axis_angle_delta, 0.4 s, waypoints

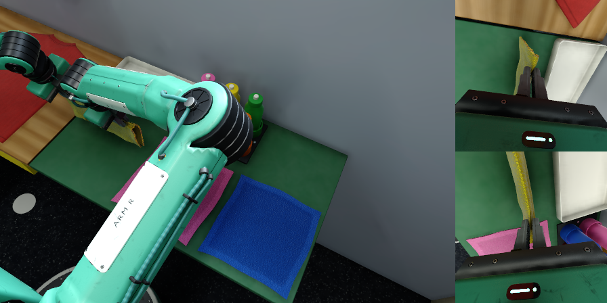R 563 52 132, 25 1 -97, 97 -1 25, 7. L 564 229 135, 27 1 -96, 96 0 27, 4. Base. Camera 224 -421 841, 47 21 -86, 46 -89 4

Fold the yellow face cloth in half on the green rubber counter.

right position: -1.2 0.1 -1.4; rotation: -0.11 -0.99 0.01 2.2; gripper: 0.7
left position: -1.2 0.0 -1.4; rotation: -0.10 -1.00 -0.01 2.3; gripper: 0.0
base: 0.0 0.0 0.0
